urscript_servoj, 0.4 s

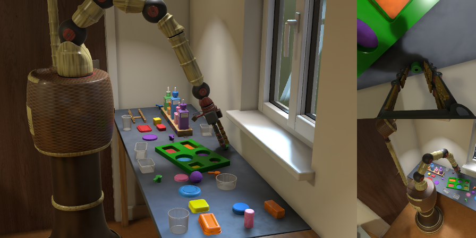R joints 24 43 53 60 -15 1 16, 665 -281 809, 36 -16 -92, 42 91 0, 46. Torso joints 394. Camera -248 -2188 1633, 32 89 -32, 94 -34 0
servoj([0.4165, 0.7441, 0.9212, 1.0485, -0.2599, 0.0184, 0.2772])
rq_move(166)
set_torso([0.394])

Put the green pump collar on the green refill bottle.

rq_move(204)
